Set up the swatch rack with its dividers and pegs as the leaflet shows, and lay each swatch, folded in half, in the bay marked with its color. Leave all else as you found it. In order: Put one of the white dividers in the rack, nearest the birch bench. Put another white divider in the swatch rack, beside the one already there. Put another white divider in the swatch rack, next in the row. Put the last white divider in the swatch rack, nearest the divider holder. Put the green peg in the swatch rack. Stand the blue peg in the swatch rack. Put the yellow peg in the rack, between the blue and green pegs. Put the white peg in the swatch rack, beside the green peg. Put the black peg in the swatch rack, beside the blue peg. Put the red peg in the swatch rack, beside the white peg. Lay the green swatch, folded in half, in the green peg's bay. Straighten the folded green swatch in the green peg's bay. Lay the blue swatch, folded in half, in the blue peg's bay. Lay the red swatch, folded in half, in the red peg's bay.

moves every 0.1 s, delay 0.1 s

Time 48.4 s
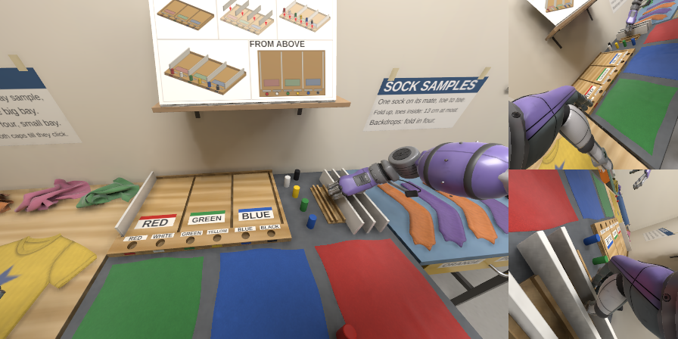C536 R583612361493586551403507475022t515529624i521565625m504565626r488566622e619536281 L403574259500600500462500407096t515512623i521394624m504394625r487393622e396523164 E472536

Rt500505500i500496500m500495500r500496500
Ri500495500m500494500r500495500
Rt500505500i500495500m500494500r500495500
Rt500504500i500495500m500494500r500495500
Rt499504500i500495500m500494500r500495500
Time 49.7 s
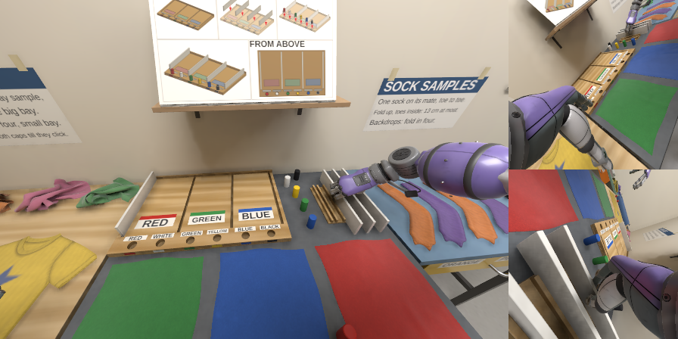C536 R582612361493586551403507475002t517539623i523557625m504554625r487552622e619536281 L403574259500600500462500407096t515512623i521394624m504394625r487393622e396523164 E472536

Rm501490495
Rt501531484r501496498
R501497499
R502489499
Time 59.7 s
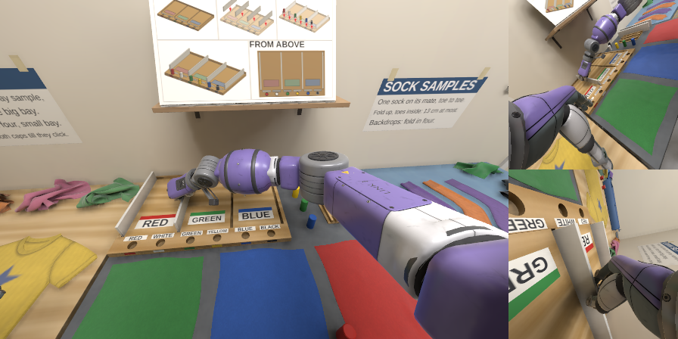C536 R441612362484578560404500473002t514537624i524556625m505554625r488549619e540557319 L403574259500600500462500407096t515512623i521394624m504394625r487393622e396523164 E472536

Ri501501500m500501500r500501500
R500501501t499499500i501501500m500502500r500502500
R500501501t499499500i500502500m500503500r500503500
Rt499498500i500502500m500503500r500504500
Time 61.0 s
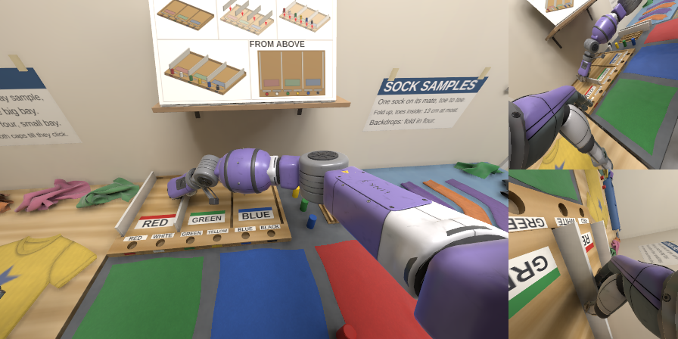C536 R442612362484579559404501473022t515528624i521565626m504565626r488566622e540556319 L403574259500600500462500407096t515512623i521394624m504394625r487393622e396523164 E472536

R501482500
R502471500499500500500
R505467498498501499500
R517474495497502498500
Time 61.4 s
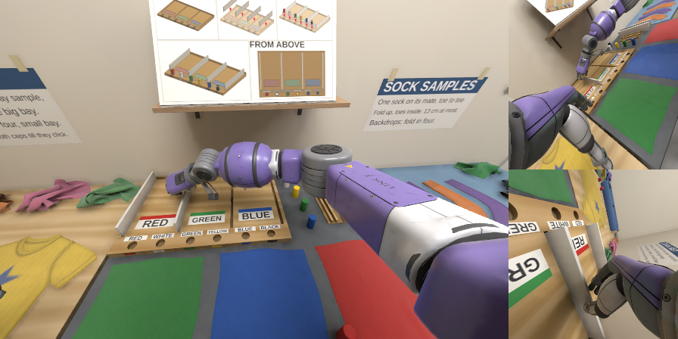C536 R442605362484579559404501473022t515528624i521565626m504565626r488566622e542552320 L403574259500600500462500407096t515512623i521394624m504394625r487393622e396523164 E472536

R530486492495503497500
R536494491494504496500
R536496491493504496500
R530497493494504496500e524491500
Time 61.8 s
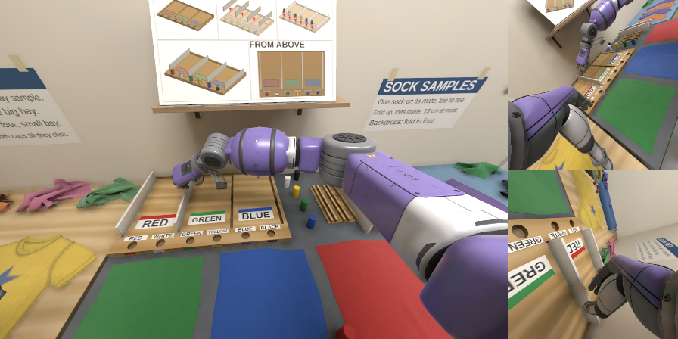C536 R453598359490583555403503477022t515528624i521565626m504565626r488566622e552547321 L403574259500600500462500407096t515512623i521394624m504394625r487393622e396523164 E472536

R521498495496503497500
R511500497
R503501499499500499500
hold
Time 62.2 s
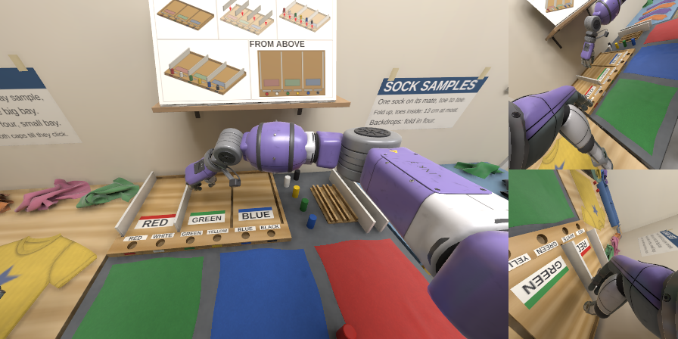C536 R463596356495586550402506481022t515528624i521565626m504565626r488566622e560545321 L403574259500600500462500407096t515512623i521394624m504394625r487393622e396523164 E472536

R500500500
hold
Rt500496501i501506501m500503500r500499499
Rt500484503i501519503m500513502r500489493
Rt500470501i502532501m501526502r502475473
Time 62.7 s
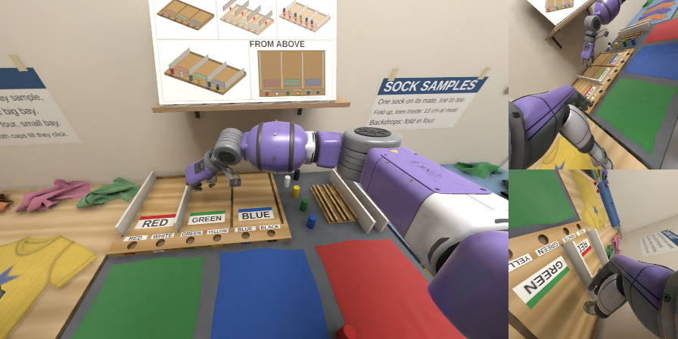C536 R463597356496587550402506480023t515528625i521566626m504565626r488565622e560545321 L403574259500600500462500407096t515512623i521394624m504394625r487393622e396523164 E472536

Rt500467498i502532497m502529501r502477458
Rt500475496i502521496m502527498r502489459
Rm501517497r500500475
Rm500509498r500500490
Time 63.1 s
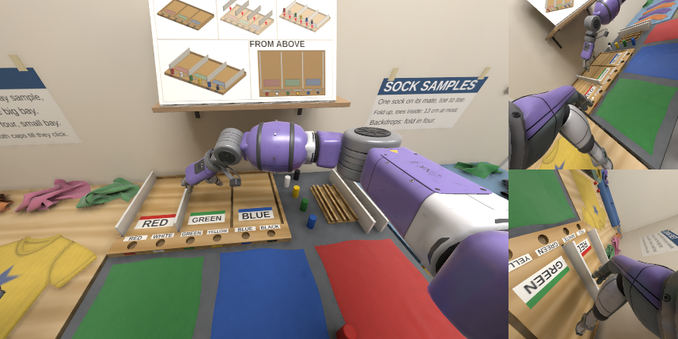C536 R463597356496587550402506481091t515493625i523601626m506597627r490539579e560545321 L403574259500600500462500407096t515512623i521394624m504394625r487393622e396523164 E472536

Rr500500494
R501500500t500502501i500497501m500497500
R509500500t500508501i500491501m500491500
R519500501t500511501i500488501m500488500
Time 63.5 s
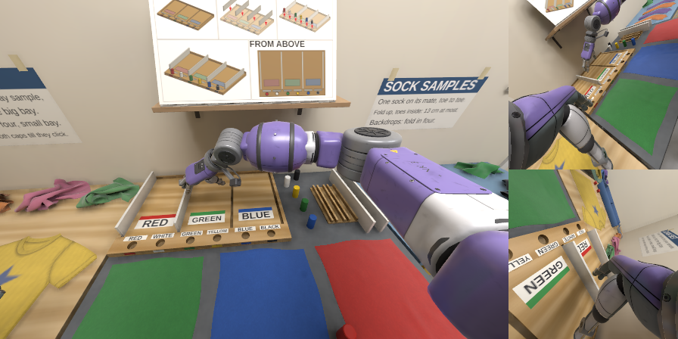C536 R463597356496587550402506480096t515488623i524605625m506605625r490540567e560545321 L403574259500600500462500407096t515512623i521394624m504394625r487393622e396523164 E472536

R530500502500501501500t500513501i500489500m500488500
R539500502500502501500i500490500m500488500
R543500502i500490500m500488500
R542500501499501501500t500503498i500490500m500488500
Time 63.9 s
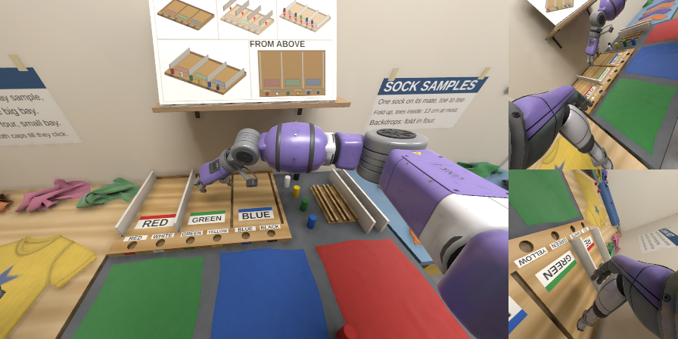C536 R476597356496587550402506482072t515503626i524590626m506590625r490541566e572545318 L403574259500600500462500407096t515512623i521394624m504394625r487393622e396523164 E472536

R542500501499502501500t500508499i500490500m500488500e537494485
R543500502t500510500i500489500m500488500e535493484
R543500502500501500500t500511500i500488500m500488500e533495482
R543501502500501500500t500511500i500487500m500489500e532496480
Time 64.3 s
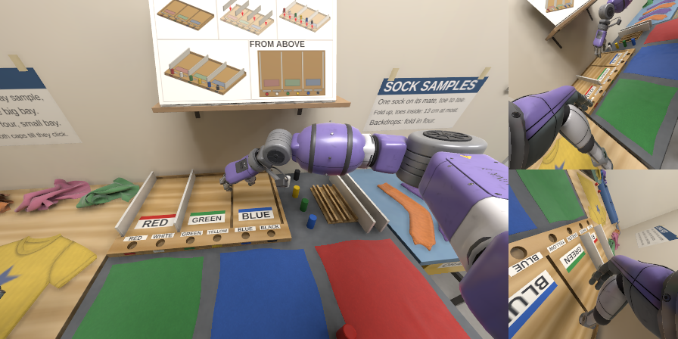C536 R494596357495587550401504484050t515510624i524577626m506575625r490541566e588543312 L403574259500600500462500407096t515512623i521394624m504394625r487393622e396523164 E472536

R542500502500502501500t500510500i500493500m500494500e530494479
R542500502t500511500i500495500m500497500
R542500502499501501500t500501500m500499500
R543500502499501501500t501508498i499494498m500495498r500500499
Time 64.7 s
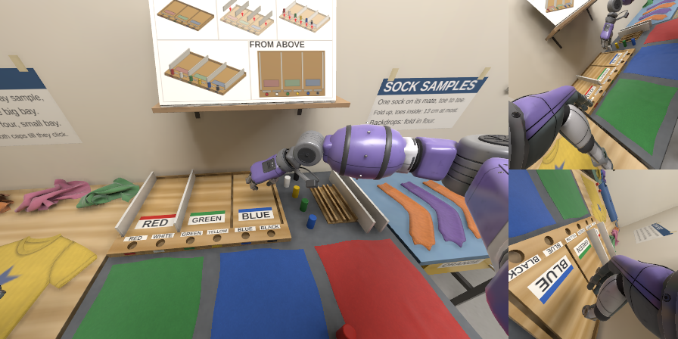C536 R513597358496586550401503486027t515523625i524565626m506565626r490541566e601541303 L403574259500600500462500407096t515512623i521394624m504394625r487393622e396523164 E472536

R542500502500502500500t500502500i500499500m500499500r500499500
R541500502500502500500t500505500i500501500
R543501501t500501500i500501500m500501500
R543500502500501501500t501511497i499495498m500495498r500501498
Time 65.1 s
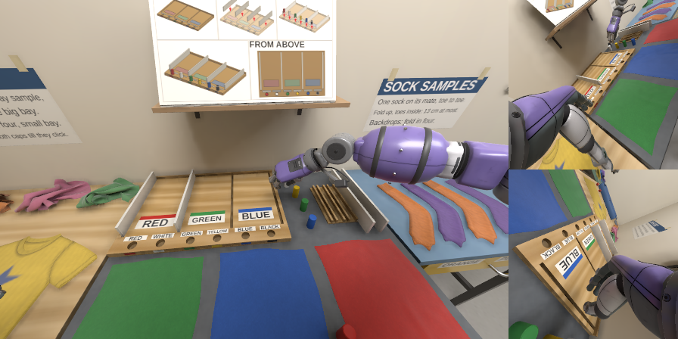C536 R532597359496587550401502488020t515528624i524563626m506563625r490540566e611538292 L403574259500600500462500407096t515512623i521394624m504394625r487393622e396523164 E472536

R543500502500502501500t500501500i500501500m500501500r500501500
R542500502
R542500502499501500500r500500501
R543501502499501500500
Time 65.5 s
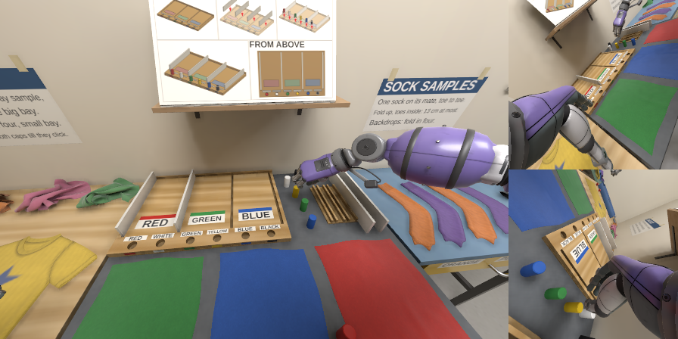C536 R550597359496586550401501490016t515532624i523563625m506563625r490541566e618535283 L403574259500600500462500407096t515512623i521394624m504394625r487393622e396523164 E472536

R543502502500502501500e509499485
R542503502e507501486
R541505503
R542507503
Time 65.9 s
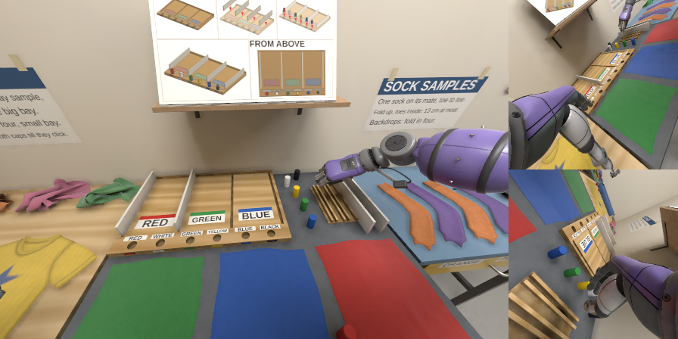C536 R569597360495587550400499492019t515530624i524564625m506564625r490541566e622534276 L403574259500600500462500407096t515512623i521394624m504394625r487393622e396523164 E472536

R543508503
R541508503
R533506502
R523505501
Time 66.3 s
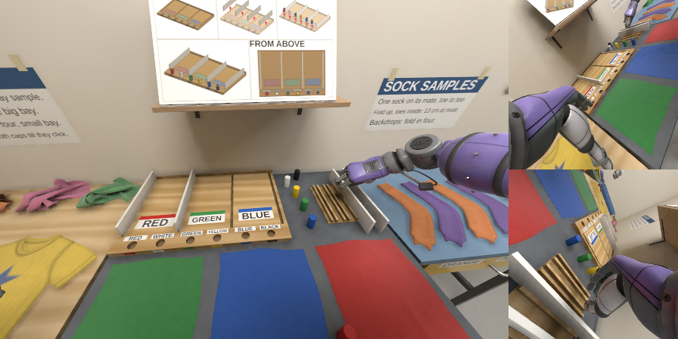C536 R588600361495587550400499492019t515530624i524564625m506564625r490541566e623534274 L403574259500600500462500407096t515512623i521394624m504394625r487393622e396523164 E472536

R512503501
hold
hold
hold
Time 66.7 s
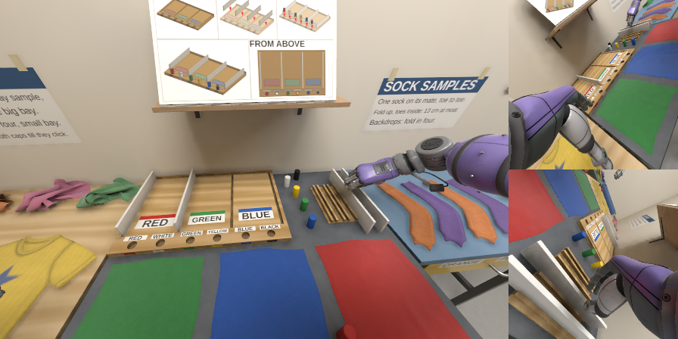C536 R594601362495587550400499492019t515530624i524564625m506564625r490541566e622534274 L403574259500600500462500407096t515512623i521394624m504394625r487393622e396523164 E472536

hold
R500501500
R500503500
R500505500
R500506501
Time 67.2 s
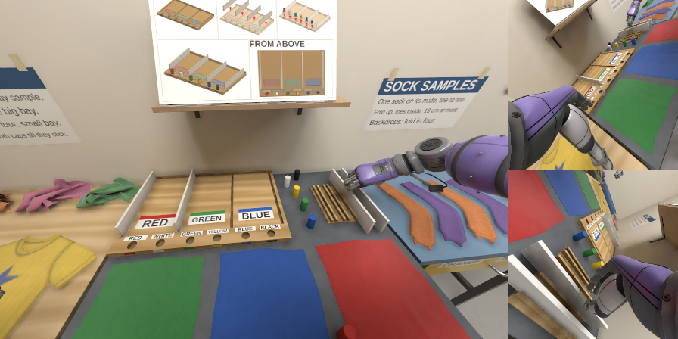C536 R594602361496587550400500492019t515530624i524564625m506564625r490541566e622534274 L403574259500600500462500407096t515512623i521394624m504394625r487393622e396523164 E472536

R500506501
R500506500
R500506500
R499505500
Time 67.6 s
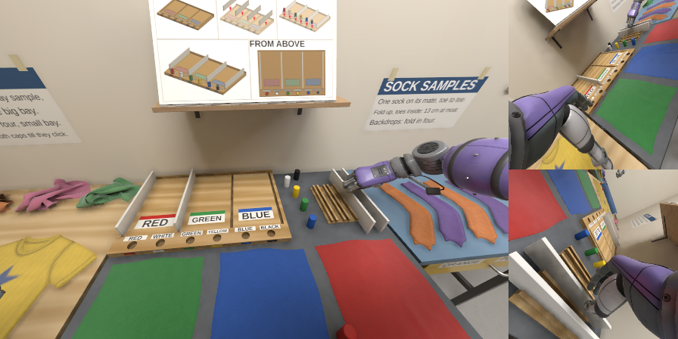C536 R594605362496587550400500492019t515530624i524564625m506564625r490541566e622535275 L403574259500600500462500407096t515512623i521394624m504394625r487393622e396523164 E472536

R499505500
R499506500
R500506501
R500505501
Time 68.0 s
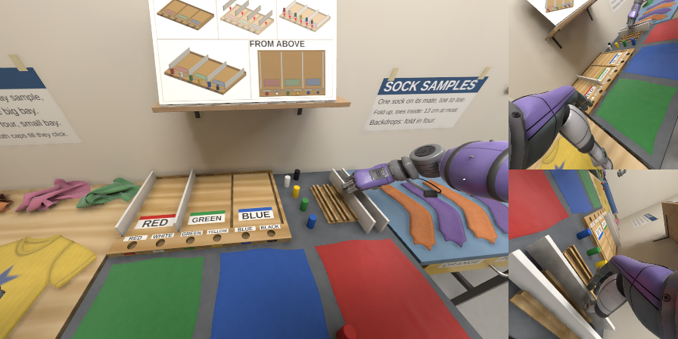C536 R594607362496587550400500492019t515530624i524564625m506564625r490541566e622535276 L403574259500600500462500407096t515512623i521394624m504394625r487393622e396523164 E472536

R500505500
R500506500500500499500
R500506500
R500506500
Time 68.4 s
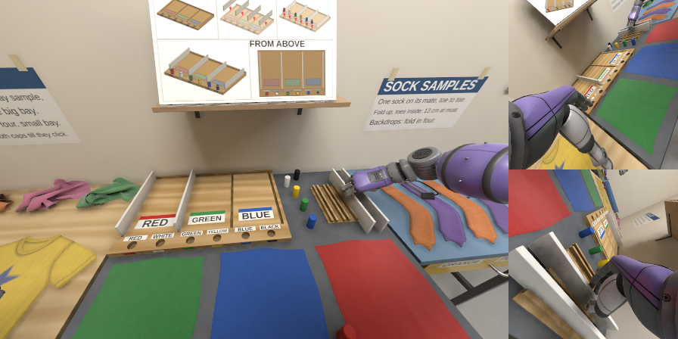C536 R594610362496587550400500492019t515530624i524564625m506564625r490541566e621536277 L403574259500600500462500407096t515512623i521394624m504394625r487393622e396523164 E472536

R500505500
R499505501
R499504501
R500502500
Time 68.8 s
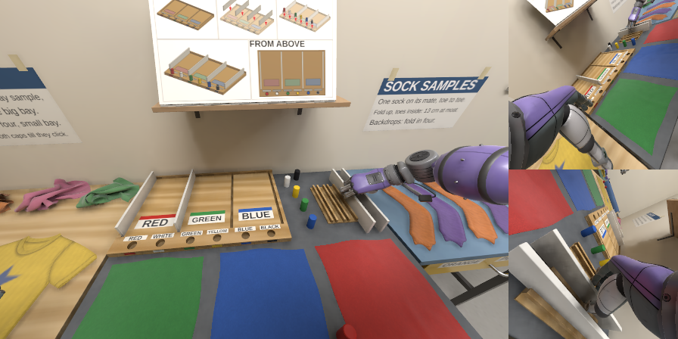C536 R593612362496587550400500492019t515530624i524564625m506564625r490541566e620536278 L403574259500600500462500407096t515512623i521394624m504394625r487393622e396523164 E472536

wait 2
Rt500501500i500499500m500499500
Rt500505500i500495500m500495500
hold
Ri500495500m500495500
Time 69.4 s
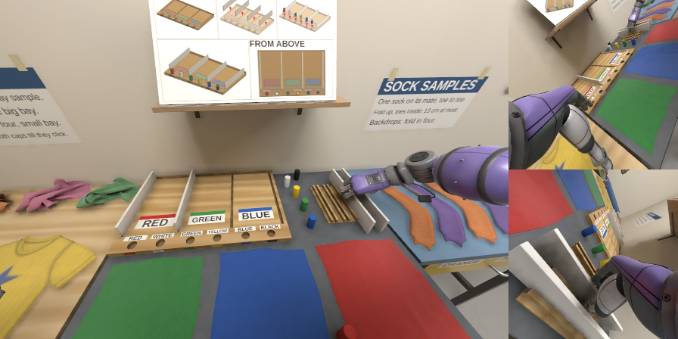C536 R593612362496587550400500492016t515531624i524562625m506562625r490541566e620536278 L403574259500600500462500407096t515512623i521394624m504394625r487393622e396523164 E472536

Rt500504500i500495500m500495500
Ri500495500m500495500
Rt500504500i500494500m500495500
Rt500502499i500498499m500499499
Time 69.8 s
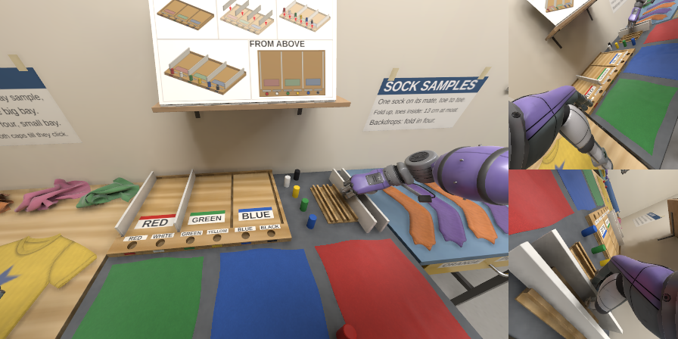C536 R593612362496587550400500492006t515535625i524557626m506556626r490541566e620536278 L403574259500600500462500407096t515512623i521394624m504394625r487393622e396523164 E472536

Rt501511496i499495497m500496497r500500498
Rt502519493i498492496m499493496r500500497
Rt502521492i497490496m499491496
Ri497489496m499491495r500500497
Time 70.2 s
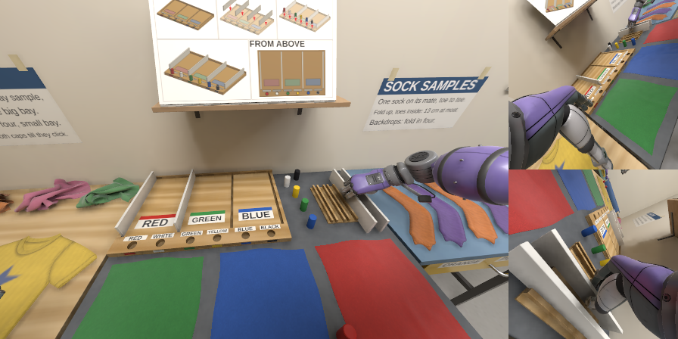C536 R593612362496587550400500492004t516537624i524556625m506555625r490541564e620536278 L403574259500600500462500407096t515512623i521394624m504394625r487393622e396523164 E472536

Rm500490495r500500497
hold
Rr500500497
hold
R500494500
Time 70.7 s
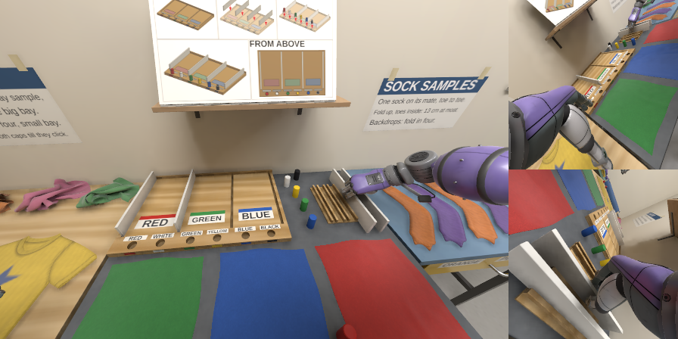C536 R593612362496587550400500492003t515537624i523555625m507555625r490541560e620536278 L403574259500600500462500407096t515512623i521394624m504394625r487393622e396523164 E472536

R500486500r500501497
R500475500
R500467499
R492468499500500501500r500501499
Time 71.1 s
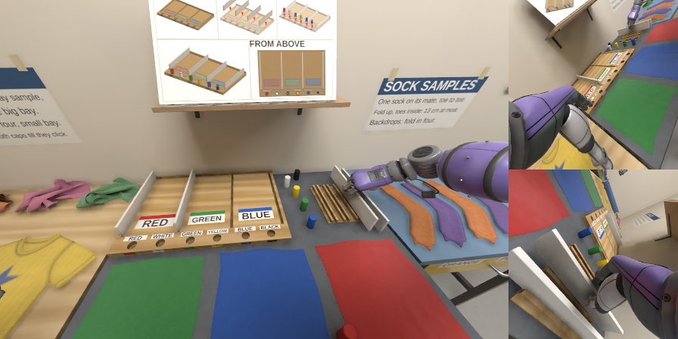C536 R593606362496587550400500492003t515537624i523555625m507555625r490542557e621535276 L403574259500600500462500407096t515512623i521394624m504394625r487393622e396523164 E472536

R480477498
R470487498
R465495497
R462499496
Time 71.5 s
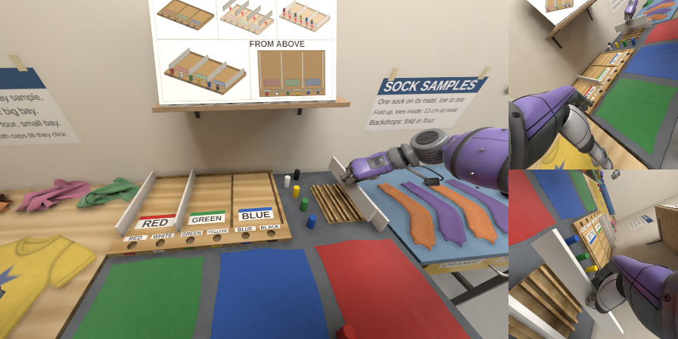C536 R586596361496587550400500492003t515537624i523555625m507555625r490542556e623533273 L403574259500600500462500407096t515512623i521394624m504394625r487393622e396523164 E472536

R462499497
R462500497
R462500496501499500500
R462499496
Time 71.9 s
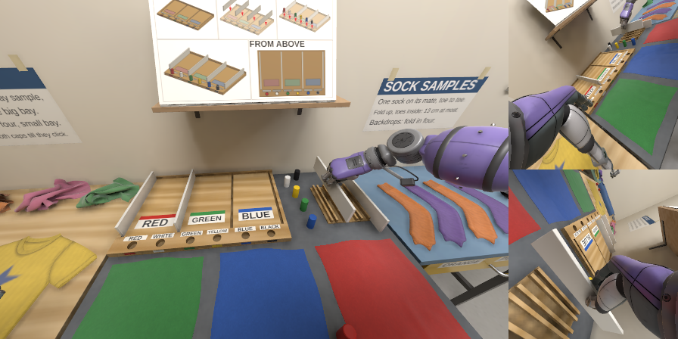C536 R569596360496587550400500492003t515537624i523555625m507555625r490543556e622533276 L403574259500600500462500407096t515512623i521394624m504394625r487393622e396523164 E472536

R462499496
R461500497
R462500497
R462500496
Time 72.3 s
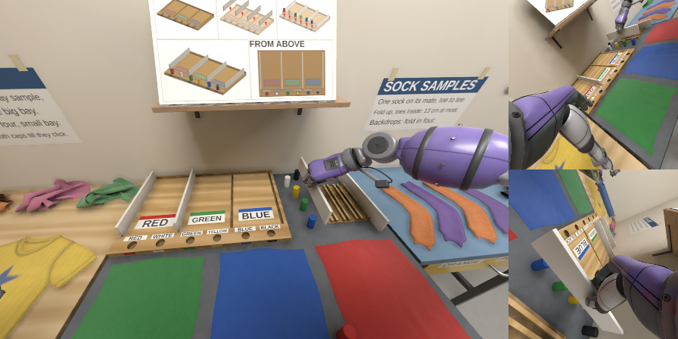C536 R552596359496586550400500491003t515537624i523555625m507555625r490543556e619534281 L403574259500600500462500407096t515512623i521394624m504394625r487393622e396523164 E472536

R462499496
R463500497
R461501498
R462502501e483505523
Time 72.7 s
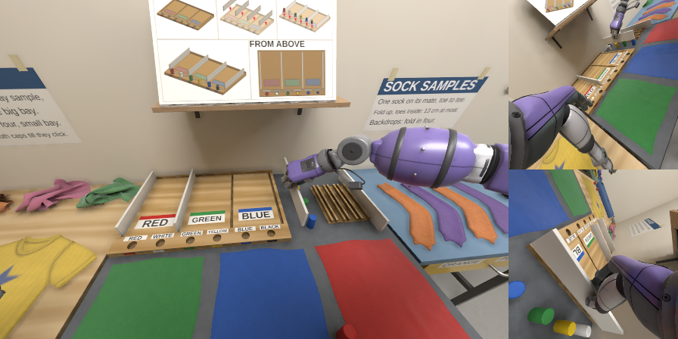C536 R535596357496586550400500491003t515537624i523555625m507555625r490543556e614537289 L403574259500600500462500407096t515512623i521394624m504394625r487393622e396523164 E472536

R461502502
R463502503
R463504501
R463503502
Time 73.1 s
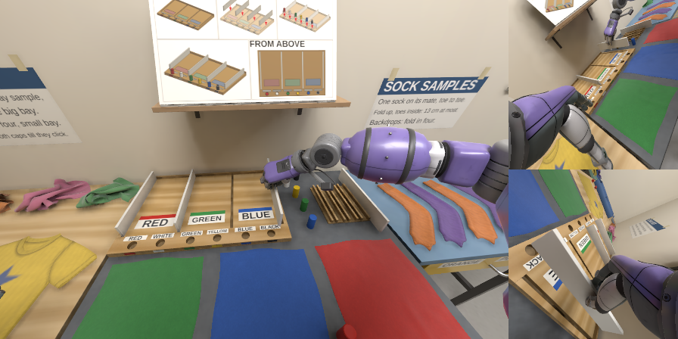C536 R519597358496586550400500491003t515537624i523555625m507555625r490543556e606540299 L403574259500600500462500407096t515512623i521394624m504394625r487393622e396523164 E472536

R462502503
R462503503
R462505504
R464508507
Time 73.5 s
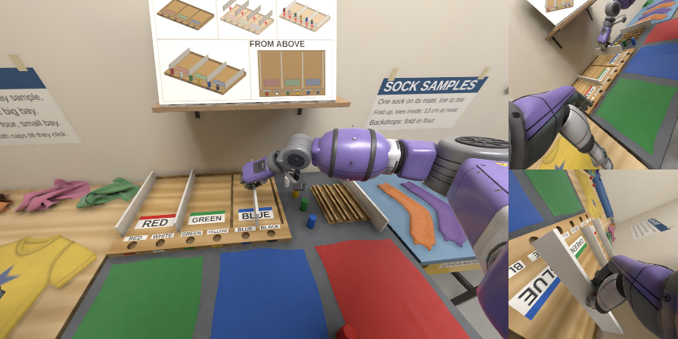C536 R502598359496586550400500491003t515537624i523555625m507555625r490543556e594544308 L403574259500600500462500407096t515512623i521394624m504394625r487393622e396523164 E472536

R465511509
R471510509
R478507507
R488504504
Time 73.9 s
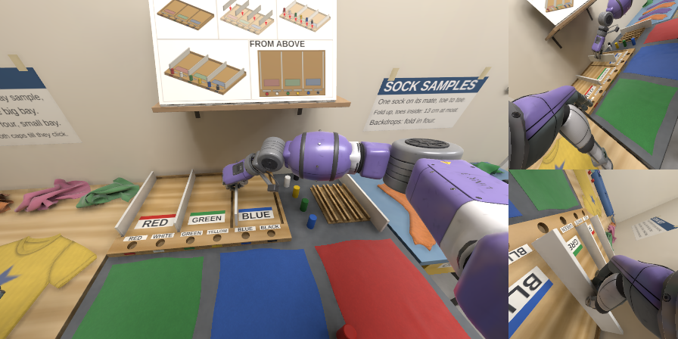C536 R487603363496587550400500491003t515537624i523555625m507555625r490543556e581548315 L403574259500600500462500407096t515512623i521394624m504394625r487393622e396523164 E472536

hold
R500500500
hold
hold
R499503501499499501500
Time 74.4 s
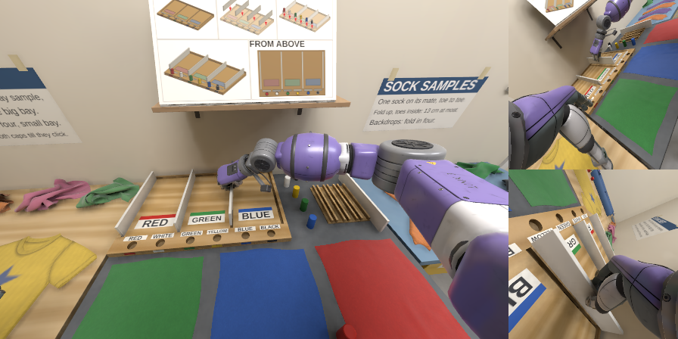C536 R484604364496586550400500491003t515537624i523555625m507555625r490543556e577549316 L403574259500600500462500407096t515512623i521394624m504394625r487393622e396523164 E472536

R498505503
R498506503499499502500
R499507502e498500501
R499507502
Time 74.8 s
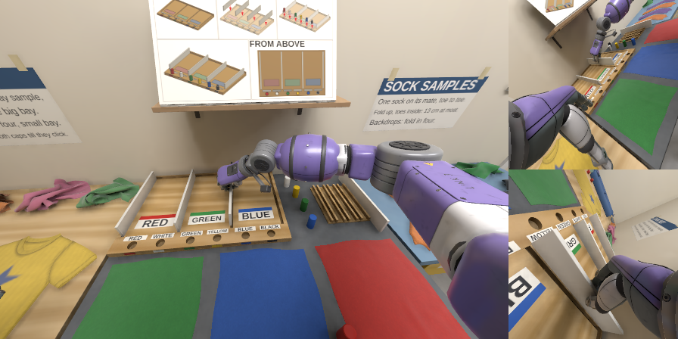C536 R483606364493587549401498490003t515537624i523555625m507555625r490543556e577550316 L403574259500600500462500407096t515512623i521394624m504394625r487393622e396523164 E472536

R499506501
hold
hold
R500500500
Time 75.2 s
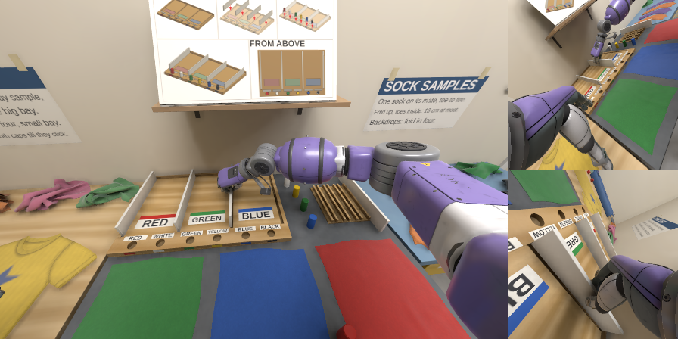C536 R483608365493587549401498490003t515537624i523555625m507555625r490543556e576550316 L403574259500600500462500407096t515512623i521394624m504394625r487393622e396523164 E472536

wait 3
R500500500500499498500
R500501500500499496500
hold
R501500500500500499500t503520492i499490496r500501500
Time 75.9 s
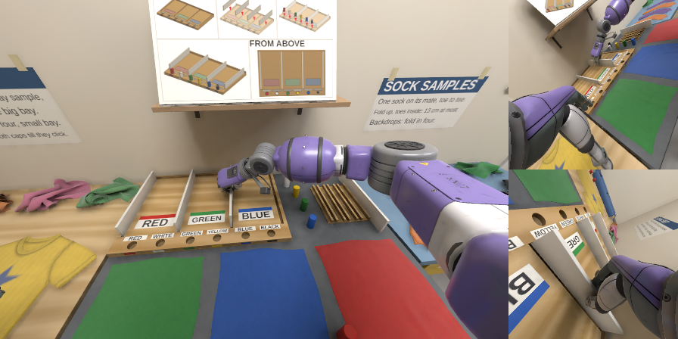C536 R483608365495587549401500489003t515537624i523555625m507555625r490543556e575549317 L403574259500600500462500407096t515512623i521394624m504394625r487393622e396523164 E472536

hold
hold
hold
Ri497491497
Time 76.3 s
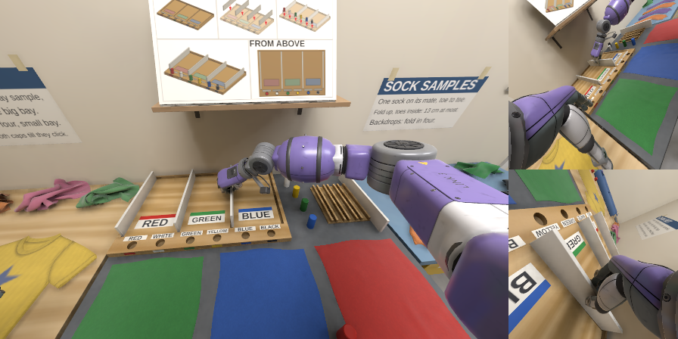C536 R483609365496587549401501489003t516537624i525555625m507555625r490543556e575549317 L403574259500600500462500407096t515512623i521394624m504394625r487393622e396523164 E472536

R499499501500500499500
R498500501
hold
R500501500
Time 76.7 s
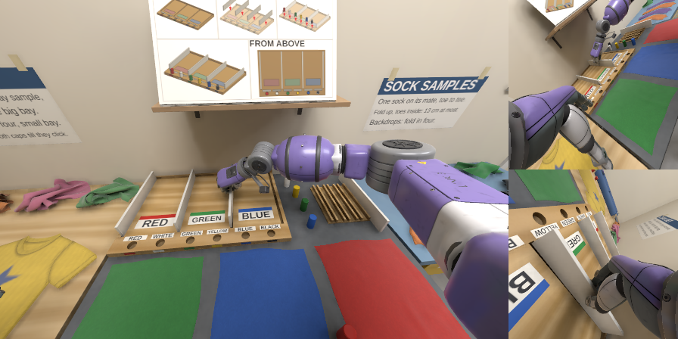C536 R483608365496587549401502489003t516538624i524556626m507555625r490543556e574549317 L403574259500600500462500407096t515512623i521394624m504394625r487393622e396523164 E472536

R500502500
R500503500
R500503500
R500503500
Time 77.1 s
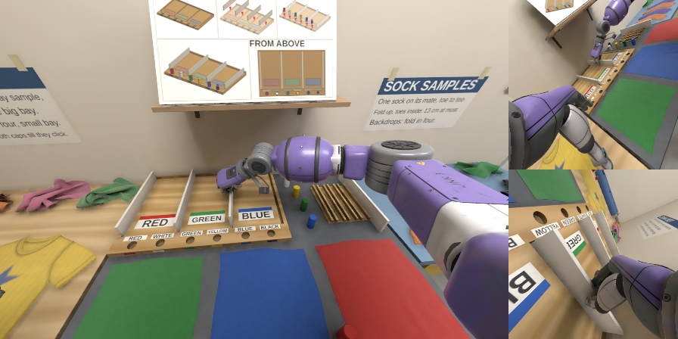C536 R483609365496587549401502489003t516538624i524556626m507555625r490543556e574550317 L403574259500600500462500407096t515512623i521394624m504394625r487393622e396523164 E472536

R500504499
R500504499
R500504500
R500504501
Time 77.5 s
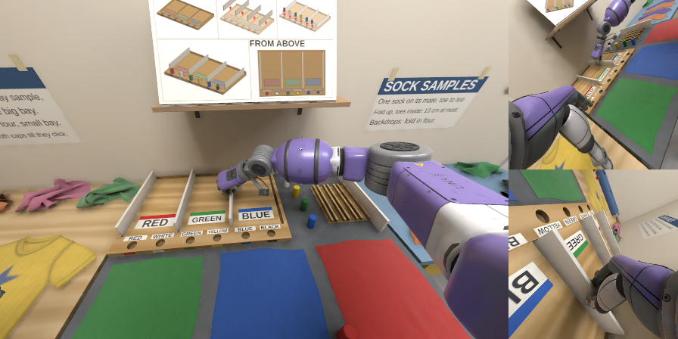C536 R483611365496587549401502489003t516538624i524556626m507555625r490543556e574550317 L403574259500600500462500407096t515512623i521394624m504394625r487393622e396523164 E472536

R500504500
R500504500
R500505500
R501505500
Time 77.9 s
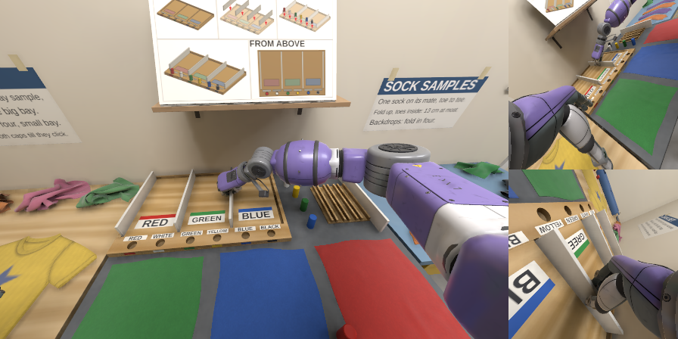C536 R483612365496587549401502489002t516538624i524555626m507555625r490543556e574551317 L403574259500600500462500407096t515512623i521394624m504394625r487393622e396523164 E472536

R501505500500500499500
hold
hold
hold
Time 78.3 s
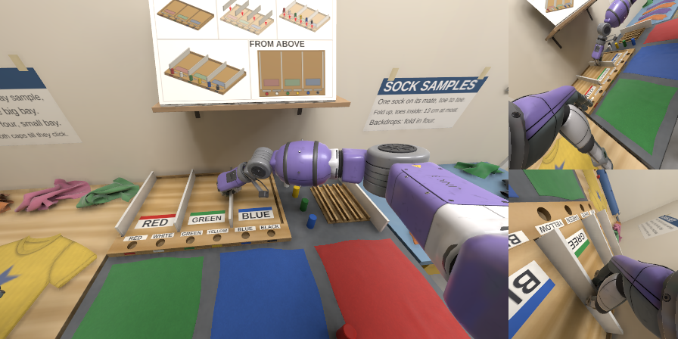C536 R483612365496587549401502489002t515538624i524555626m507555625r490543556e573551317 L403574259500600500462500407096t515512623i521394624m504394625r487393622e396523164 E472536

R501502500t502510497i499495498m499495498
R501500500t501500500i500499500m500499500
Rt500499500i500501500m500501500
Rt500499500i500502500m500502500
Rt500499500i500502500m500503500
